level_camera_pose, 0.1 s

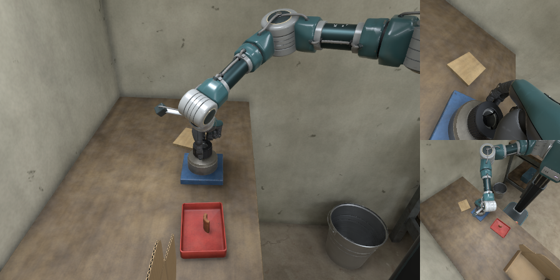R -17 536 700, 1 100 0, 21 0 98, 64, tips 13 7 124, 23 86 125, 7 86 126, -10 41 59, -21 39 53. Base. Camera 1486, 0 59 81, 100 -1 0
R496634425501600500521500598064t500500500i500500500m500500500r500500500l500500500 B500500500

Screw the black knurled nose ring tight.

R496634425501600500479500598062t501501500i501500500m499500500r500500504l500500504
